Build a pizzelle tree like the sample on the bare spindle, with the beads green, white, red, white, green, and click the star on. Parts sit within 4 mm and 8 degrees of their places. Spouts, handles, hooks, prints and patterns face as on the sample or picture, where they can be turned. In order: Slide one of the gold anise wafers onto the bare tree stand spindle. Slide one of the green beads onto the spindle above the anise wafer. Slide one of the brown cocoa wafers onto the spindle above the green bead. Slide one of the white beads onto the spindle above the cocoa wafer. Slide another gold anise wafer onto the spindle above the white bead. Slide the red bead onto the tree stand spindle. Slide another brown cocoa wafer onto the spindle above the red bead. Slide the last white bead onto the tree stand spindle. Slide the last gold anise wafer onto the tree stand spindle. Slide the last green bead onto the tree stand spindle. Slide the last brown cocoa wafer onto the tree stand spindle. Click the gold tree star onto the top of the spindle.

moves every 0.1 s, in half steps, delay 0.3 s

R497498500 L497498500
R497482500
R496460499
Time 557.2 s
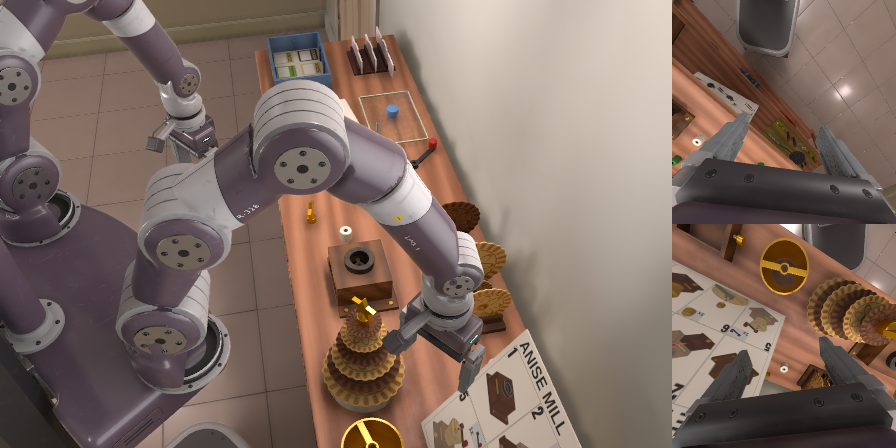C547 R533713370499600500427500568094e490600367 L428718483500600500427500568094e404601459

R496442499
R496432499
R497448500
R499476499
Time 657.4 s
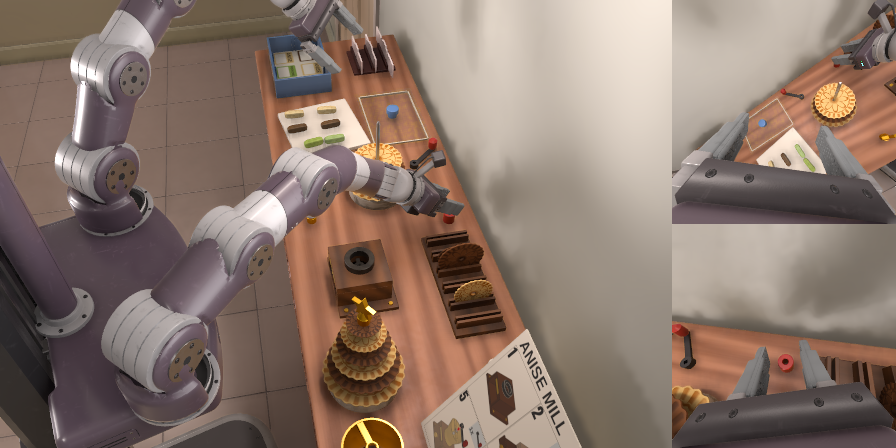C547 R558748488570562535547497412043e484669423 L504688544564576501454540421094e429621489

hold
hold
hold
L499496496
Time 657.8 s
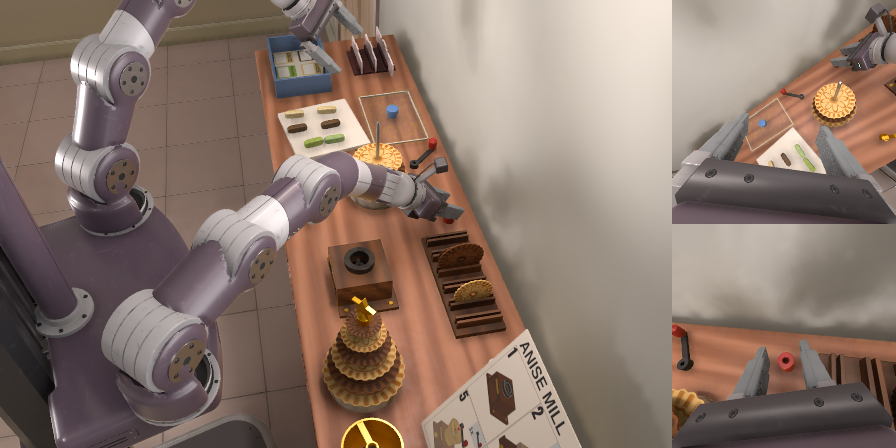C547 R558750489569563535546500411043e485672423 L504687544564576501454540421094e429621489

hold
hold
L499498496
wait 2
R499506497
R501516498
R501524498
R503526499
R502522501
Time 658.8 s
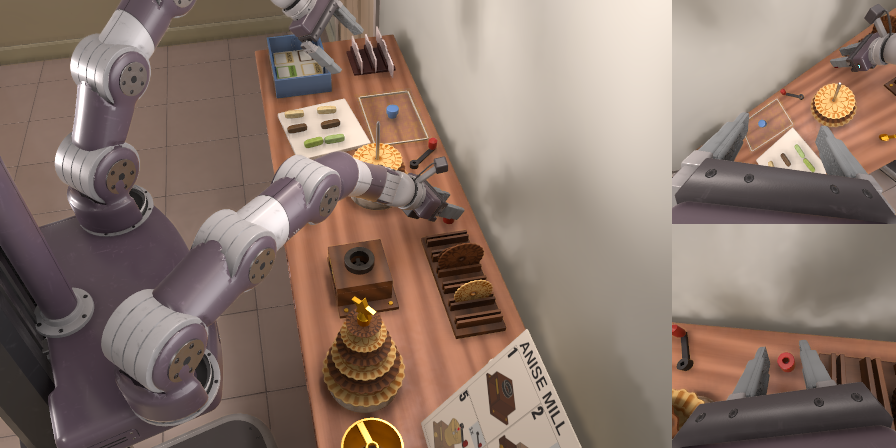C547 R558751489569563535546500411043e485672423 L504687544564576501454540421094e429621489

R501514498
R499504497
hold
hold
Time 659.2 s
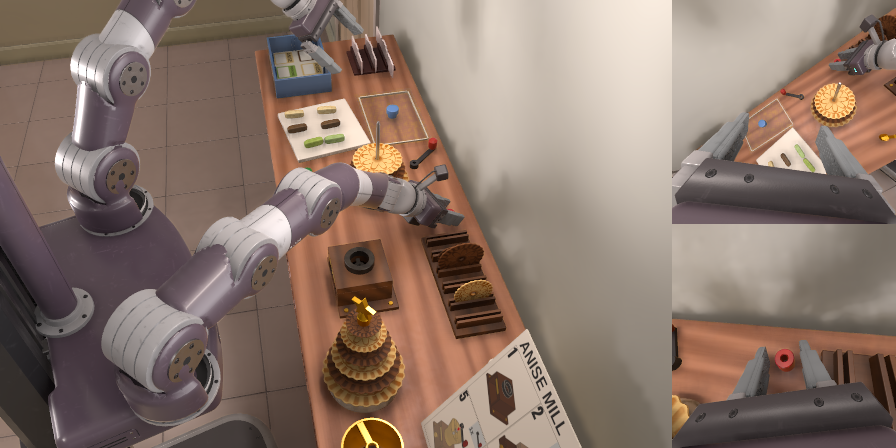C547 R559757489569563535546500411043e485679423 L504687544564576501454540421094e429621489

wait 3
R498498495
hold
hold
R498498495502500501479
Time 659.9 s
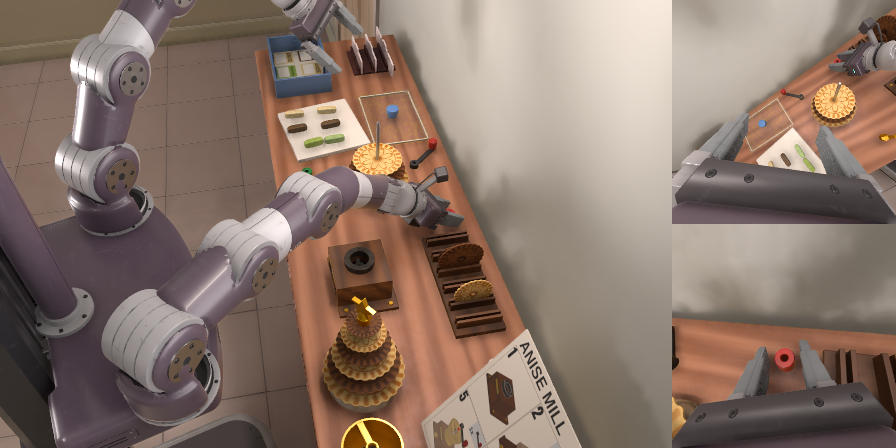C547 R559758489569563535546500411043e485681423 L504687544564576501454540421094e429621489

hold
R499498496500500500500
hold
R497496497500500500496
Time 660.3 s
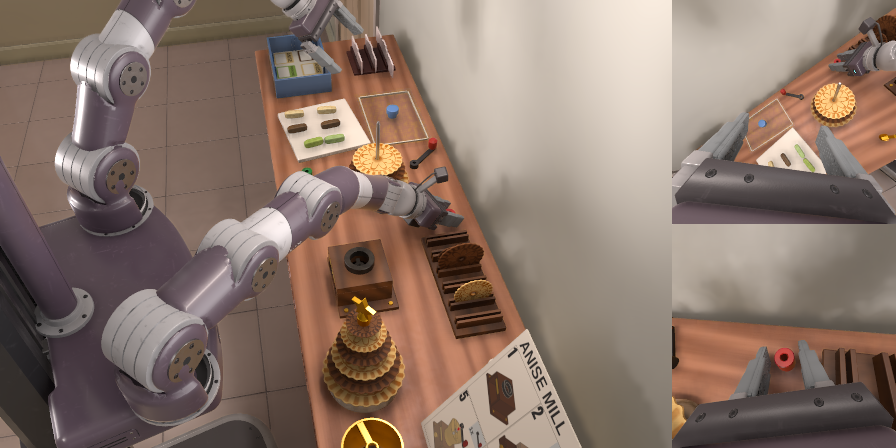C547 R559758489569563536546500411025e485680423 L504687544564576501454540421094e429621489

hold
hold
hold
R499480496500500500504
